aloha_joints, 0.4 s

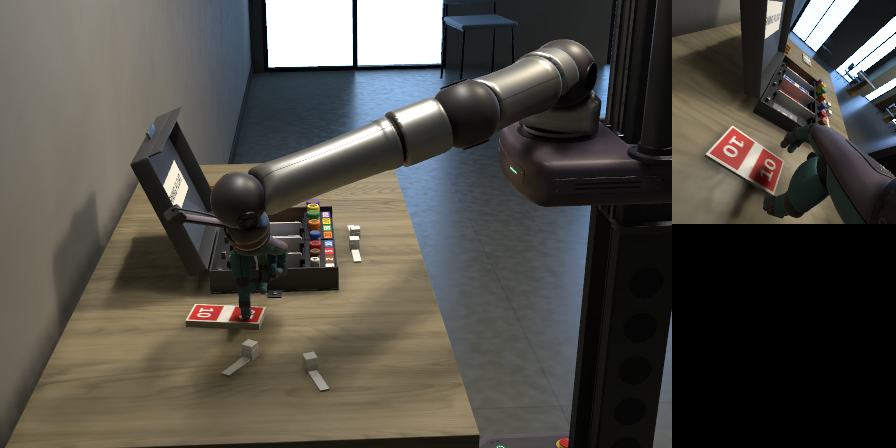R joints -51 89 -65 39 36 93 119, 605 250 42, 0 0 -100, -17 -99 0, 72, tips 15 3 124, 23 90 125, 7 90 125, -10 40 66, -21 40 60. Torso joints 757. Base. Camera 529 1523 671, -4 -93 -37, -100 5 -1
[-0.890, 1.554, -1.135, 0.673, 0.636, 1.615, 2.072, 0.75, 0.015, 0.003, 0.124, 0.023, 0.090, 0.125, 0.007, 0.090, 0.125, -0.010, 0.040, 0.066, -0.021, 0.040, 0.060, 0.757, 0.000, 0.000, 0.000]

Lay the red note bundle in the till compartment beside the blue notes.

[-0.888, 1.572, -1.128, 0.666, 0.639, 1.604, 2.082, 0.75, 0.015, 0.003, 0.124, 0.023, 0.090, 0.125, 0.007, 0.091, 0.125, -0.010, 0.040, 0.066, -0.022, 0.040, 0.059, 0.757, 0.000, 0.000, 0.000]
